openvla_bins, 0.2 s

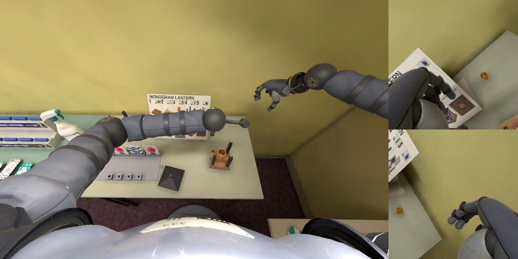R 299 -115 632, 0 55 84, -47 -74 49, 55, tips 15 12 124, 24 82 126, 7 82 125, -10 40 66, -21 39 59. L 82 -5 664, -2 56 83, -11 82 -56, 29, tips 15 -16 124, 15 -77 126, 7 -43 74, -10 -40 65, -21 -38 59. Base. Camera 756, 0 -55 -84

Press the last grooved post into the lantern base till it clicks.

128 128 128 128 128 128 146 128 128 128 128 128 128 128 128 128 128 128 128 128 128 128 94 111 124 128 128 128 77 128 128 128 128 128 128 128 128 128 128 128 129 128 127 129 128 128 128
